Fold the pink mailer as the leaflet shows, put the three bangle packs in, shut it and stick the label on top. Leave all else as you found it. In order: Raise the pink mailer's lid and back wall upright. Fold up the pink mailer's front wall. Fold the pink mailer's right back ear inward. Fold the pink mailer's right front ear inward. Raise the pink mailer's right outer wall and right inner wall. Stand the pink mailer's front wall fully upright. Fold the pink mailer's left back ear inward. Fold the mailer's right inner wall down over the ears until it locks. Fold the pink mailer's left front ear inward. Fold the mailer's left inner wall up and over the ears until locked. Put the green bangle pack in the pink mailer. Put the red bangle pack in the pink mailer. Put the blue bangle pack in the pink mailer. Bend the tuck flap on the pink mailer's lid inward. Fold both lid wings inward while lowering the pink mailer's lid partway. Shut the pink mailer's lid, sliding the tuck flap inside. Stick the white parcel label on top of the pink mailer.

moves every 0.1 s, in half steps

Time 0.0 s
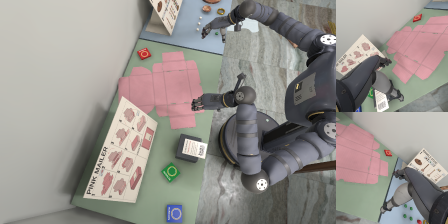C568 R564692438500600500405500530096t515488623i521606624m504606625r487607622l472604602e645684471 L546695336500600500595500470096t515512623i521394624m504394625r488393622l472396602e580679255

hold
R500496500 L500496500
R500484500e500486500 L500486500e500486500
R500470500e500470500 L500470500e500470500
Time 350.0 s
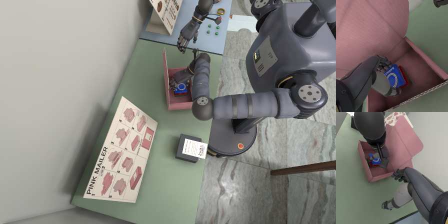C568 R530701433500600500430500429083t515498624i521596625m504596626r487596621l473595607e598640511 L518730387502599486600500509067t515496625i521414625m504413625r487414622l473416609e535661318

L500522500
L500514500
hold
hold
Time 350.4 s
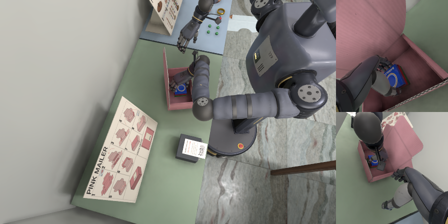C568 R530701433500600500430500429083t515498624i521596625m504596626r487596621l473595607e598640511 L518734387501599486600500509067t515496625i521414625m504413625r487414622l473416609e536663319

Lt500492500i499504500m500502500
Lt500497500i500501500m500501500r500501500
Lt500501500i500499500m500499500r500499500l500499500
Lt500502500i500498500m500498500r500497500l500497500
Lt500503500i500497500m500496500r500496500l500496500
Lt500504500i500496500m500495500r500495500l501498500
Lt500505500i500493500m500493500r500492500l500491497
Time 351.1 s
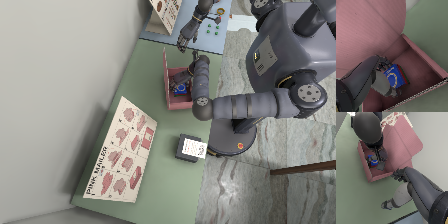C568 R530701433500600500430500429083t515498624i521596625m504596626r487596621l473595607e598640511 L518734387501599486600500509075t515500624i521410625m504409625r487410622l473412609e536663319

Lt500502500i500494500r500494500
hold
Ll500497499
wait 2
L501494498
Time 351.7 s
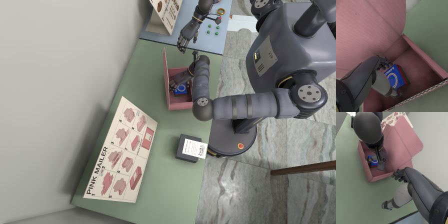C568 R530701433500600500430500429083t515498624i521596625m504596626r487596621l473595607e598640511 L518734387501599486600500509083t515502624i521404625m504404625r487404622l472403606e536663318

L501466498
L501434498
L503420495507500504500e489458479
L505418491514500508500e490454470
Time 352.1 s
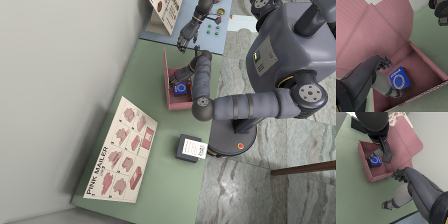C568 R530701433500600500430500429083t515498624i521596625m504596626r487596621l473595607e598640511 L518722387500599488600501509083t515502624i521404625m504404625r487404622l472403606e534657316

L508418486517500510500
L509426485517500510500
L506456490510500506500
L502486497
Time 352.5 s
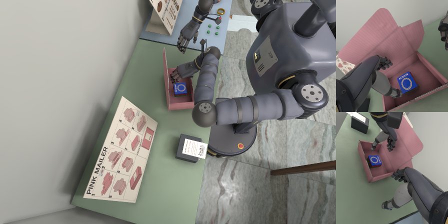C568 R531701433500600500430500429083t515498624i521596625m504596626r487596621l473595607e598640511 L520708384493600500599507509083t515502624i521404625m504404625r487404622l472403606e533651308

hold
hold
B499500500
B491500500
